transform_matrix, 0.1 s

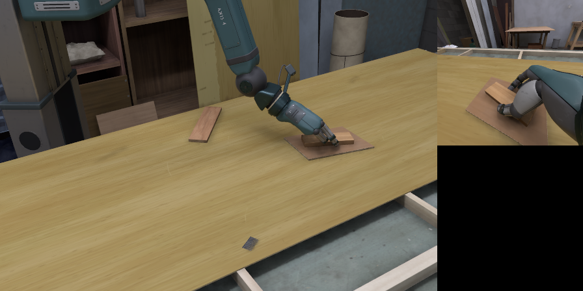R 717 -185 51, 60 33 -73, 48 -88 0, 24, tips 16 20 124, 15 74 125, 6 45 63. Camera 564 -1150 602, -11 85 -51, 99 10 -4
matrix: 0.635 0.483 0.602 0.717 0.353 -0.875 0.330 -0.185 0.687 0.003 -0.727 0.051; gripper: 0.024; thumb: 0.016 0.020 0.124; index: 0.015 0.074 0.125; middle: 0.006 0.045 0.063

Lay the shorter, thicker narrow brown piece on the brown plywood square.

matrix: 0.635 0.484 0.602 0.717 0.353 -0.875 0.332 -0.185 0.687 0.001 -0.727 0.050; gripper: 0.034; thumb: 0.016 0.009 0.126; index: 0.015 0.086 0.127; middle: 0.006 0.044 0.068
